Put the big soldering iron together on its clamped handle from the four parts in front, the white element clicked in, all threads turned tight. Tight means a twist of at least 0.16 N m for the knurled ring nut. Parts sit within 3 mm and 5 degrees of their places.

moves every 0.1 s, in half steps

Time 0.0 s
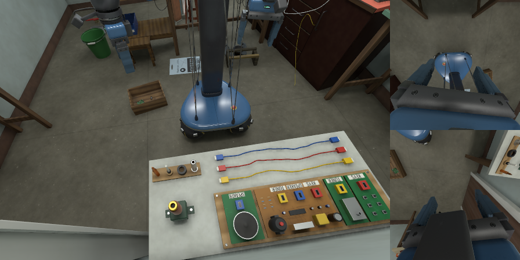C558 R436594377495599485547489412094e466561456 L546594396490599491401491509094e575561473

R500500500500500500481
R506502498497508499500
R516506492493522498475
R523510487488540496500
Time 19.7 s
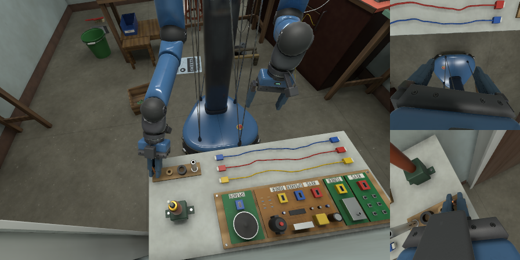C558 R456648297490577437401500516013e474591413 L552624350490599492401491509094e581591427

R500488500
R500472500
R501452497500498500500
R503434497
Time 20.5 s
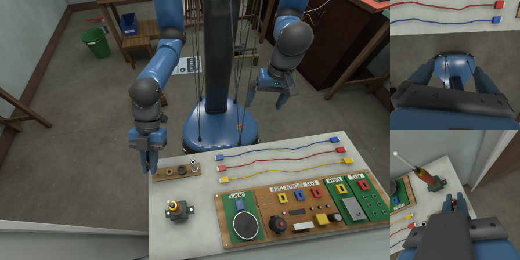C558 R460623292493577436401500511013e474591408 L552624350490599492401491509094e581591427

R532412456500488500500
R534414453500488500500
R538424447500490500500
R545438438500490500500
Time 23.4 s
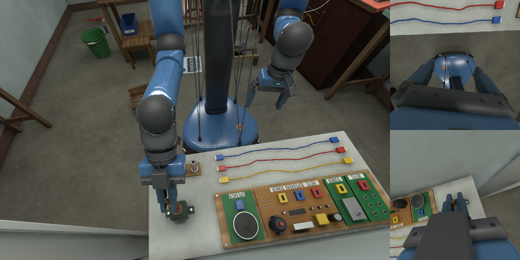C558 R478613266502577436400500498013e476584382 L552624350490599492401491509094e581591427

hold
hold
R500500500
hold
hold
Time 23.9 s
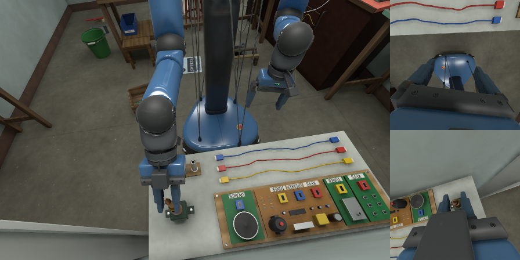C558 R478613266502577436400501498028e476584382 L552624350490599492401491509094e581591427

hold
hold
R500498511500500500506
R500498528
R500498551500498500500
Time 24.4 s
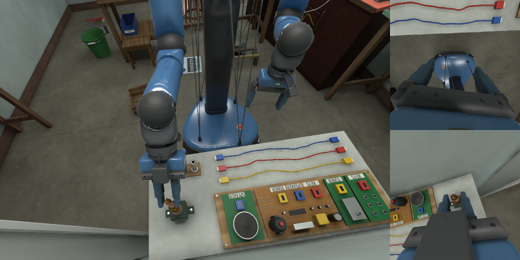C558 R478613270502577436400500498028e475585385 L552624350490599492401491509094e581591427

R503500570500496500500
R513518580501494502500
R527536582501492502500
R534546579502492499500
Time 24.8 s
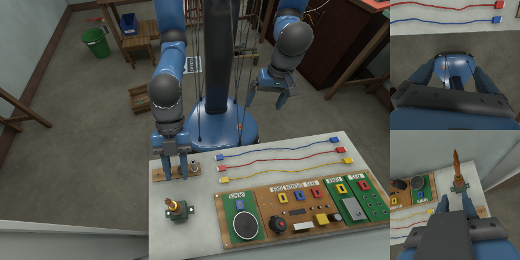C558 R482618288504577436400500493034e476590401 L552624350490599492401491509094e581591427

R537552574502490499500
R534550566500490500500
R530544557500492500500
R520530542
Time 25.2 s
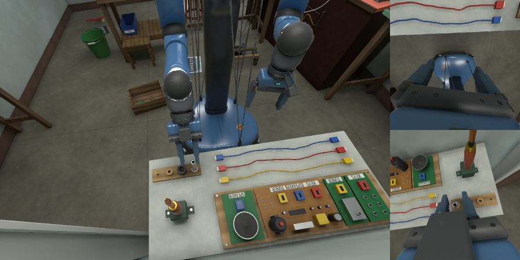C558 R489628302508577437401500487034e475591417 L552624350490599492401491509094e581591427

R513518527
R506508511
hold
hold
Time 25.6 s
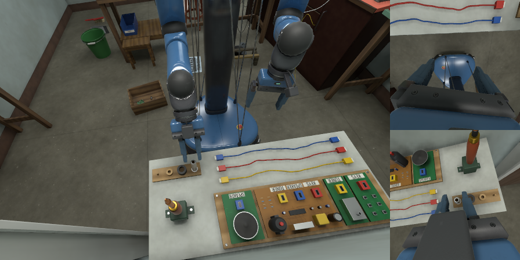C558 R490630304508577437401500487034e474591420 L552624350490599492401491509094e581591427

R500500500
hold
R500508500
R501520497
R502536493
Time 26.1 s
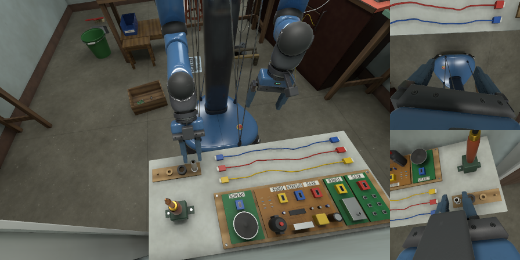C558 R490632304509577437401500487034e474591420 L552624350490599492401491509094e581591427

R501548491
R502546493
R500538496
R501526497
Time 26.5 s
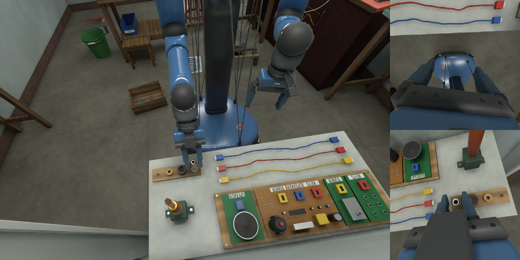C558 R491642302509577437401500487034e475591418 L552624350490599492401491509094e581591427

R501516497
R499508498
R500502500
hold
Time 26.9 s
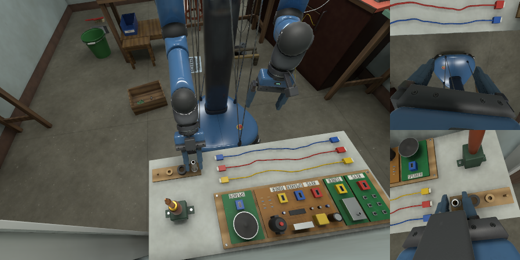C558 R491644302509577437401500487034e475591418 L552624350490599492401491509094e581591427

R500500500500498500466
hold
hold
hold
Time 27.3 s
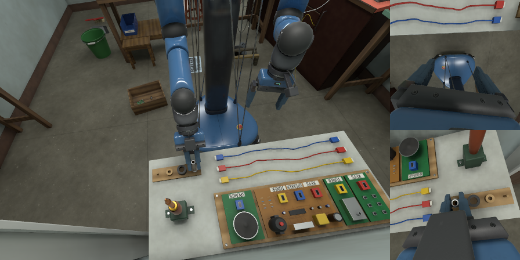C558 R491645302509577437401500486018e475591418 L552624350490599492401491509094e581591427

hold
hold
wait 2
R500488500
R500474500
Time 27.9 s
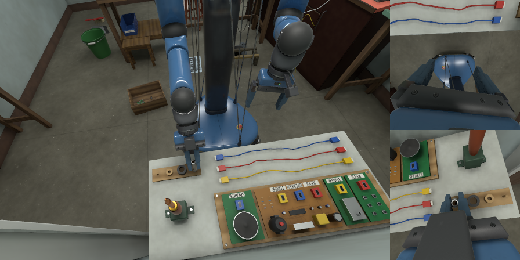C558 R491643302509577437401500486018e475591418 L552624350490599492401491509094e581591427

R500456500
R499438498
R496420489500502500500
R492410479500504500500
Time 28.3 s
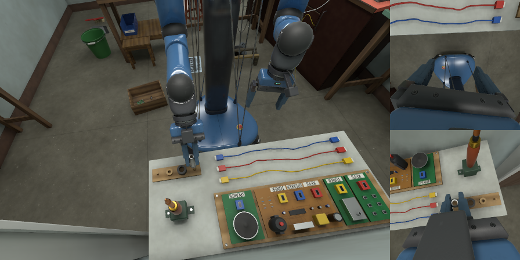C558 R490628300509577437401500487018e475591417 L552624350490599492401491509094e581591427

R489410470500506500500
R487412460500506500500
R486412458501506502500
R484412459500506500500
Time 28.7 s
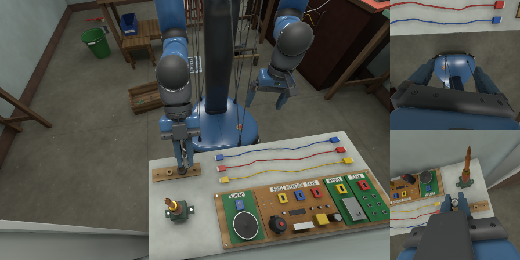C558 R487608292505577437400500491018e476591405 L552624350490599492401491509094e581591427

R484414457500506500500
R485416454500506500500
R481424443500506500500
R476440432500506500500
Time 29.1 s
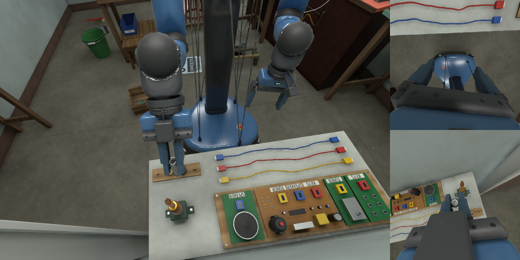C558 R483590280503577437400500496018e477587388 L552624350490599491401491509094e581591427

R475464428
R476482432498502501500
R483494449498502501500
R489498470
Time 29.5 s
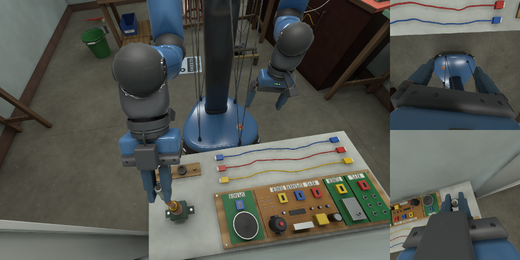C558 R478587267501577437400500498018e476581374 L552624350490599492401491509094e581591427

R496500489
R499498498
hold
hold
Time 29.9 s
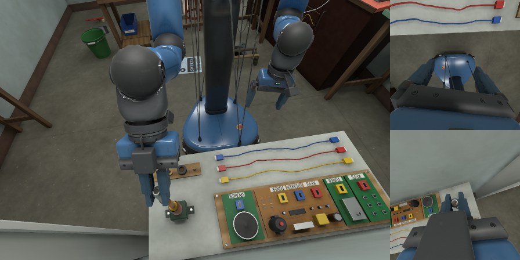C558 R478587266501577436400500498018e476580373 L552624350490599492401491509094e581591427

R501510502
R501520502
R500526500
R500530500
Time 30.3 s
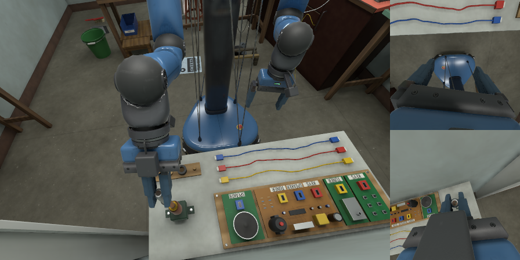C558 R478592266501577436400500498018e476581375 L552624350490599492401491509094e581591427

R501528502
R501522502
R500518500
R500518500
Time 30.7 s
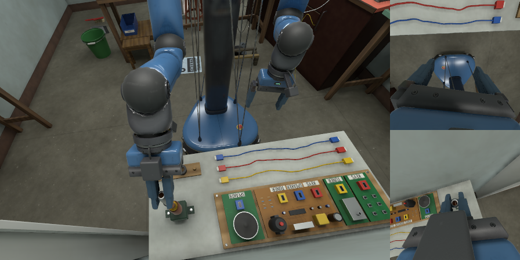C558 R478597266501577436400500498018e476582377 L552624350490599492401491509094e581591427

R500524500
R500532500
R501538502
R501538502
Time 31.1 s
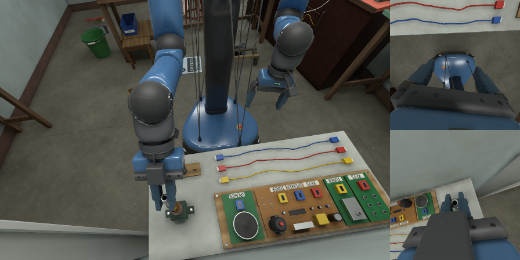C558 R478605266501577436400500498018e476583379 L552624350490599492401491509094e581591427

R500536500
R500532500
R499524503
R499518503
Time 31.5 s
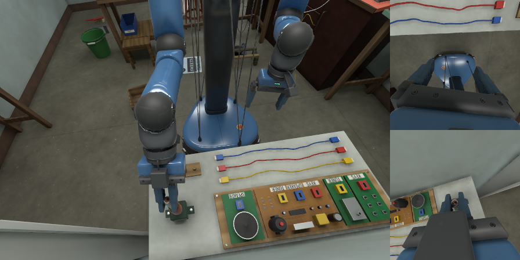C558 R478611266501577436400500498018e476584381 L552624350490599492401491509094e581591427

R500512500
R500506500
hold
hold
R500502500502500499516
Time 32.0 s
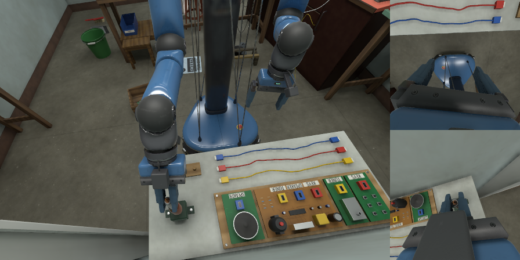C558 R478612266501577436400500498018e476584381 L552624350490599492401491509094e581591427

hold
hold
hold
hold
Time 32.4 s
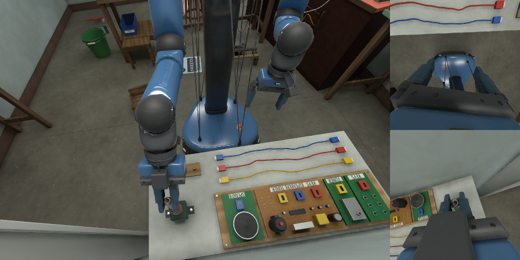C558 R478613266502577437400500498029e476584381 L552624350490599492401491509094e581591427

hold
hold
hold
R501498515500500500509
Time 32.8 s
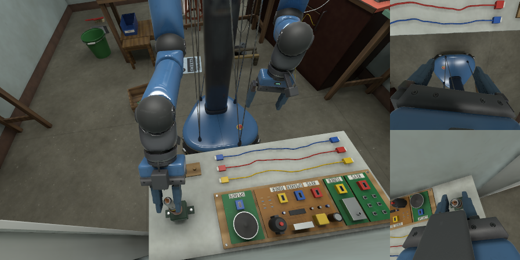C558 R478613266502577437400500498041e476584381 L552624350490599492401491509094e581591427

R499498532
R498500556498498501500
R499508575
R502536578496496500500
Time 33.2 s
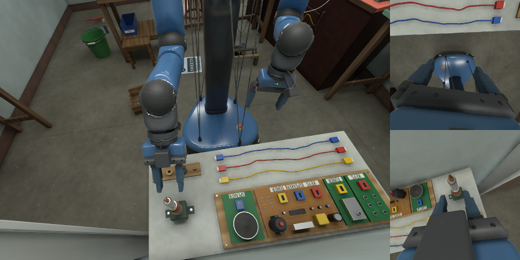C558 R478614280502577436400500496043e475588393 L552624350490599492401491509094e581591427

R504564571493494498500
R501578566491492499500
R504584561491492499500
R502582557494492500500
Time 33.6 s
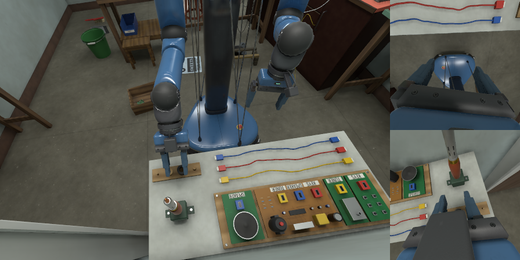C558 R479632294507573432400500490043e475591412 L552624350490599492401491509094e581591427

R503574552494494500500
R502554540496496500500
R501532525
R500514511
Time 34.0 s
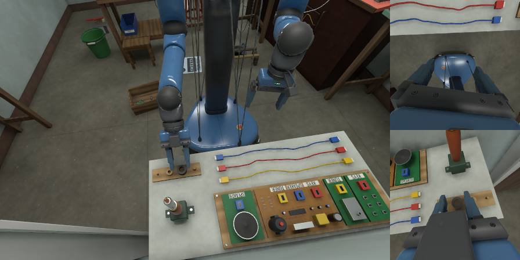C558 R479642302508571430401500488043e475591422 L552624350490599492401491509094e581591427

hold
hold
R500500500500490500500
R501500502500482500500
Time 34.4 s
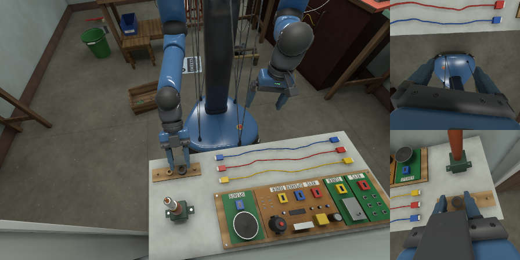C558 R479643302512571430401500483043e475591422 L552624350490599492401491509094e581591427

R501500502500488500500
hold
hold
R502510499
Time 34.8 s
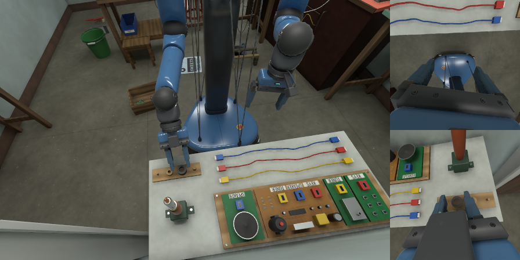C558 R479643302514571431402500480043e475591422 L552624350490599492401491509094e581591427

R501524497
R501534497500498500500
R500538496
R500532496
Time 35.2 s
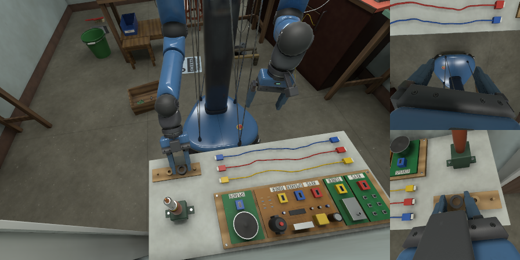C558 R479651301515571431402500479043e475591420 L552624350490599492401491509094e581591427

R499522498
R501510502
hold
hold
R500500500500500500483
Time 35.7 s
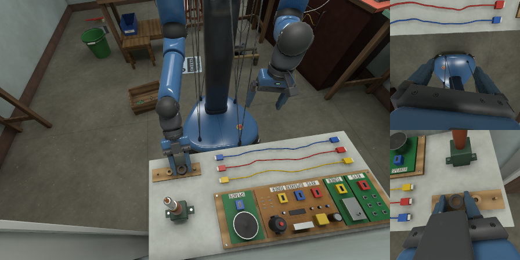C558 R479653301515571431402500479043e475591419 L552624350490599492401491509094e581591427

hold
hold
hold
hold
hold
hold
R500500500500500500490
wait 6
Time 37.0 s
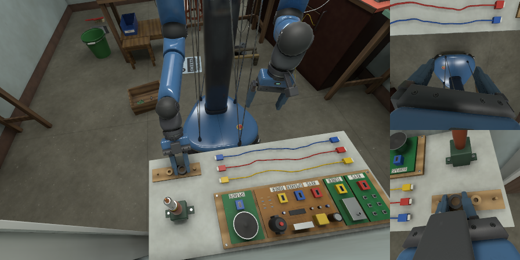C558 R479653301515571431402500479033e475591419 L552624350490599492401491509094e581591427

R500488500
R500472500
R500450496500498500500
R500432489499492498500
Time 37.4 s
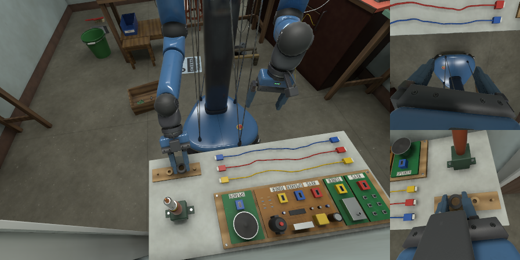C558 R480647301515571431402500478033e475591420 L552624350490599492401491509094e581591427

R502416478500476500500
R503408469500462500500
R504410466500452500500
R504414466500446500500
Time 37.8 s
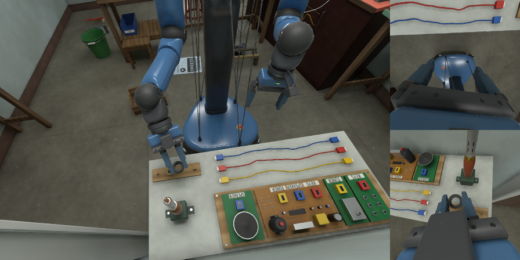C558 R480627295533571437411500454033e474591410 L552624350490599492401491509094e581591427

R506418470500444500500
R505422474500446500500
R505422474502446499500
R503424473502446499500
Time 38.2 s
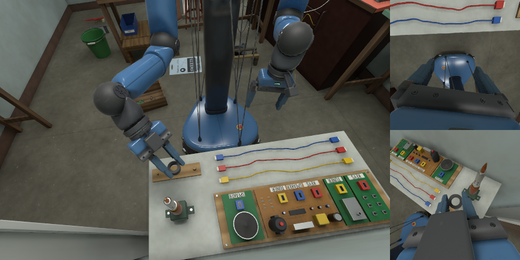C558 R481609289556571456438500421033e468587390 L552624350490599492401491509094e581591427

R501428459500446500500
R498436445500448500500
R496456433500456500500
R495478429500466500500
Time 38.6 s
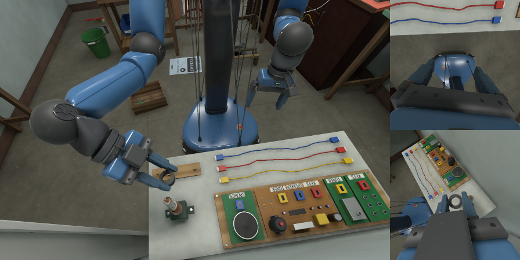C558 R481596277568571481473500404033e461573363 L552624350490599492401491509094e581591427

R497492446500480500500
R498498467
R499502485
R499500498
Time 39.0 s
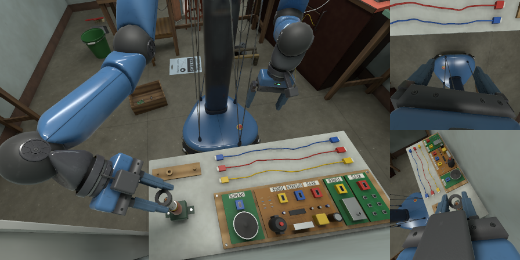C558 R480595268570570488482500402033e459563353 L552624350490599492401491509094e581591427

R501500502501500502500
hold
R500500500500500500500
hold
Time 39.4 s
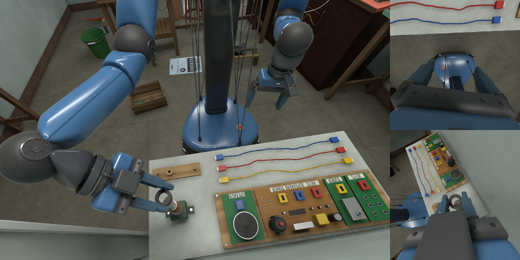C558 R480595268569571488483500402033e459563353 L552624350490599492401491509094e581591427

hold
hold
R500508500
R500518500
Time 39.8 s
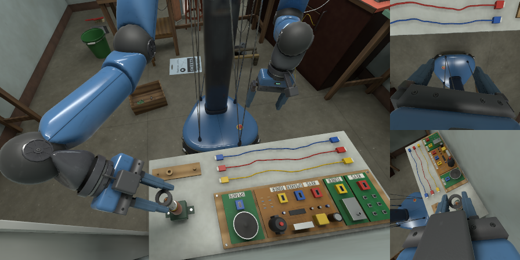C558 R480596268569571488482500402033e459563353 L552624350490599492401491509094e581591427

R500526500
R498530501
R498526501
R500520500
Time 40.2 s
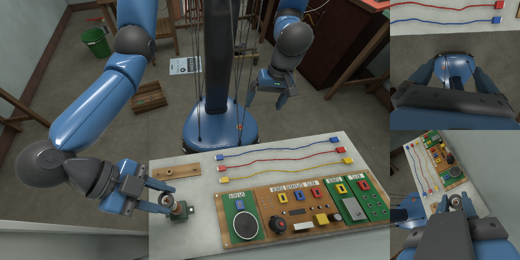C558 R480602268570571488482500402033e459563353 L552624350490599492401491509094e581591427

R500516500
R501516502
R501524502
R500534500
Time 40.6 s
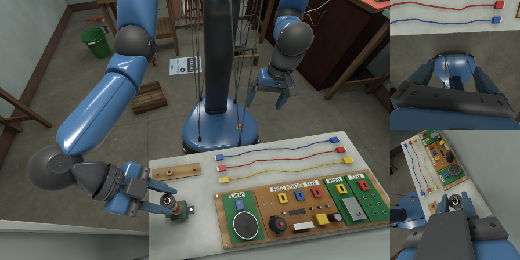C558 R480608269569571488482500402033e459564353 L552624350490599492401491509094e581591427

R500538500
R500540500
R500540500
R500536500
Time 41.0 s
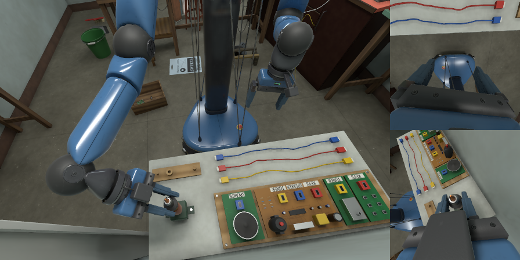C558 R480617268570571488483500402033e459563353 L552624350490599492401491509094e581591427

R500528500
R500520500
R500514500
R500510500
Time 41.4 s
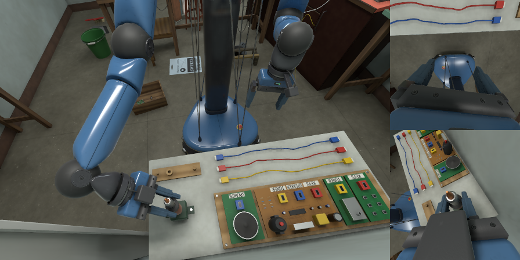C558 R480621269570571488483500402033e458561351 L552624350490599492401491509094e581591427

R500506500
R499502498
hold
hold
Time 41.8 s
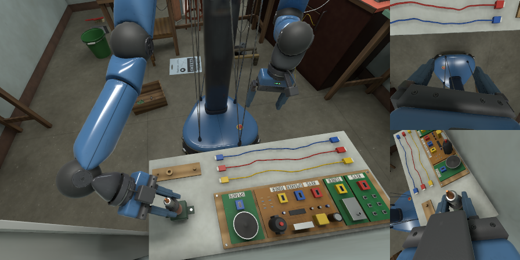C558 R480621269569571488483500402033e458561351 L552624350490599491401491509094e581591427

R499504496500522500500
R499504496500546500500
R498504494500564500500
R498504494500576500500
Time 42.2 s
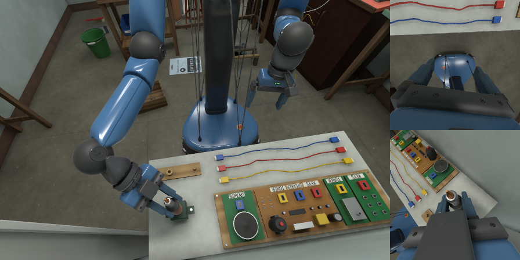C558 R480622268560571463447500415033e462573364 L552624350490599492401491509094e581591427

R496504495500584500500
R496504495500588500500
R495504498500586500500
R495504498500580500500
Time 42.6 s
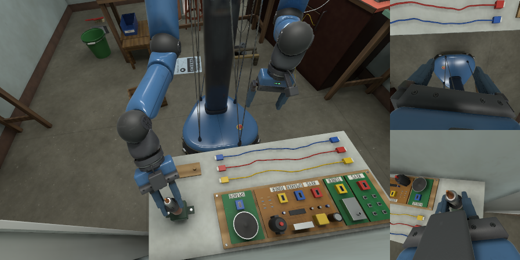C558 R479622267525571434406500465033e471585383 L552624350490599491401491509094e581591427

R496504500500576500500
R494504500500574500500
R494506502500572500500
R494504502500572500500
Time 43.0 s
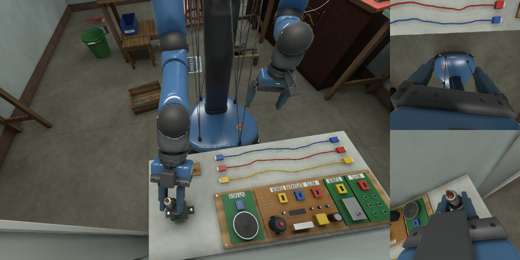C558 R477622267485571431402500521033e477586387 L552624350490599491401491509094e581591427

R495504504502578499500
R495504504502584499500
R496504506502584499500
R498506505502582499500
